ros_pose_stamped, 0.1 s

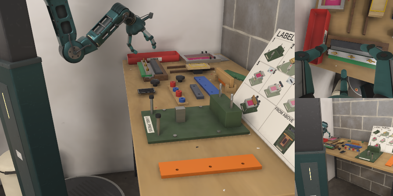R 501 -69 138, 48 -8 -87, -79 -47 -39, 99, tips 0 -58 152, 50 29 153, -50 29 153. Base. Camera -475 -969 412, 68 62 -39, 67 -75 -4
pose: {position: {x: 0.5014, y: -0.0690, z: 0.1379}, orientation: {x: -0.825, y: 0.505, z: -0.234, w: 0.096}}
gripper: {position: 0.0992}
thumb: {thumb_x: 0.0000, thumb_y: -0.0580, thumb_z: 0.1521}
index: {index_x: 0.0501, index_y: 0.0289, index_z: 0.1527}
middle: {middle_x: -0.0501, middle_y: 0.0289, middle_z: 0.1527}
base: {forward: 0.0000, left: 0.0000, turn_left: 0.000}

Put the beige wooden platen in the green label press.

pose: {position: {x: 0.5004, y: -0.0692, z: 0.1384}, orientation: {x: -0.825, y: 0.505, z: -0.235, w: 0.096}}
thumb: {thumb_x: 0.0000, thumb_y: -0.0581, thumb_z: 0.1521}
index: {index_x: 0.0502, index_y: 0.0290, index_z: 0.1518}
middle: {middle_x: -0.0502, middle_y: 0.0290, middle_z: 0.1518}
base: {forward: 0.0278, left: -0.0011, turn_left: -0.086}
